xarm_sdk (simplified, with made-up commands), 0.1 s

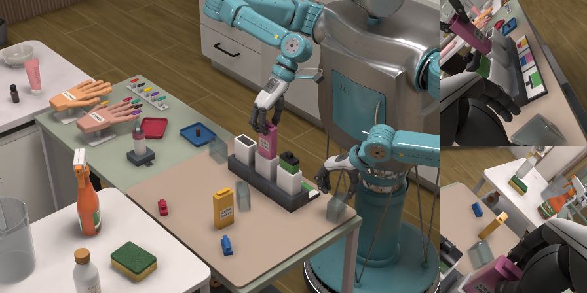R 459 -42 206, 1 -3 -100, 100 0 1, 18, tips 16 30 124, 22 63 125, 4 63 125. L 412 173 96, -1 0 -100, -30 95 1, 46, tips 15 -16 124, 21 -77 125, 4 -77 126. Base. Camera 1556 1146 1279, -51 -64 -57, -77 63 -3
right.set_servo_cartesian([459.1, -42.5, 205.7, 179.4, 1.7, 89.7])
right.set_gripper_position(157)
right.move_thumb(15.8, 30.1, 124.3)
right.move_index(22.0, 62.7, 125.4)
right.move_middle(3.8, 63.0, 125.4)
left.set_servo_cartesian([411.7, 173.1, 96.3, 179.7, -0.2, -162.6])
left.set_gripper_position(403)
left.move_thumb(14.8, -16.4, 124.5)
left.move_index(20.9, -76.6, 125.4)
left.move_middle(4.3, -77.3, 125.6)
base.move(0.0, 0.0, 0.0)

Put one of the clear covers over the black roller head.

right.set_servo_cartesian([458.6, -45.4, 204.4, 179.4, 0.6, 89.8])
right.set_gripper_position(28)
right.move_thumb(17.7, 52.2, 116.4)
right.move_index(20.8, 48.0, 120.2)
right.move_middle(4.1, 55.2, 122.2)
left.set_servo_cartesian([411.6, 173.1, 96.3, 179.6, -0.2, -162.6])
left.set_gripper_position(401)
left.move_thumb(14.9, -16.5, 124.5)
left.move_index(20.9, -76.4, 125.4)
left.move_middle(4.3, -76.6, 125.6)
base.move(-0.1, 0.2, 0.0)
